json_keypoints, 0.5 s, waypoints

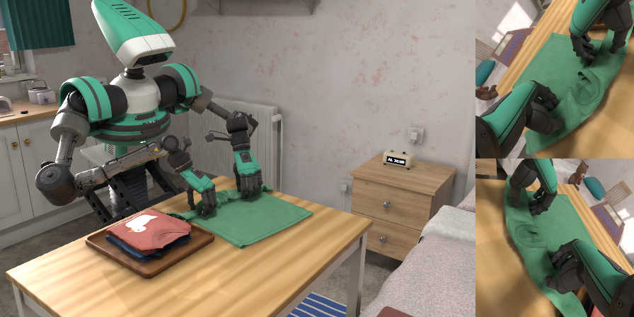R 476 -98 23, -12 -5 -99, 89 43 -13, 29, tips 15 25 125, 21 70 125, 4 68 125, -13 69 122, -27 73 109. L 503 69 25, -13 6 -99, -86 49 14, 28, tips 15 -26 124, 21 -69 126, 4 -68 125, -13 -69 122, -28 -70 109. Base. Camera 1342 -932 604, -61 72 -33, 77 64 -2
{"right": {"points": [490.3, -91.2, 141.8, 453.8, -108.1, 26.1, 497.6, -87.2, 19.6], "thumb": [15.4, 24.9, 124.5], "index": [20.9, 69.7, 124.9], "middle": [4.1, 67.9, 125.2], "ring": [-12.7, 69.2, 121.8], "little": [-27.4, 72.6, 109.5]}, "left": {"points": [518.8, 61.6, 143.5, 482.8, 80.7, 28.2, 523.9, 57.6, 21.3], "thumb": [14.8, -25.8, 124.3], "index": [21.0, -68.6, 125.5], "middle": [4.0, -68.4, 125.3], "ring": [-12.6, -69.2, 121.5], "little": [-27.7, -70.4, 108.9]}, "base": [0.0, 0.0, 0.000]}

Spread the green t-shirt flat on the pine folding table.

{"right": {"points": [490.3, -91.2, 141.8, 460.5, -104.9, 25.1, 490.9, -90.4, 20.6], "thumb": [14.5, 32.6, 124.5], "index": [20.9, 64.7, 125.9], "middle": [4.1, 58.5, 125.2], "ring": [-12.7, 58.7, 121.8], "little": [-27.4, 63.9, 109.5]}, "left": {"points": [518.5, 61.5, 144.6, 489.7, 77.0, 28.0, 516.6, 61.5, 23.6], "thumb": [14.9, -33.1, 124.4], "index": [21.0, -57.2, 125.6], "middle": [4.1, -59.0, 125.3], "ring": [-12.6, -59.6, 121.5], "little": [-27.9, -61.0, 109.0]}, "base": [0.2, -0.2, 0.001]}
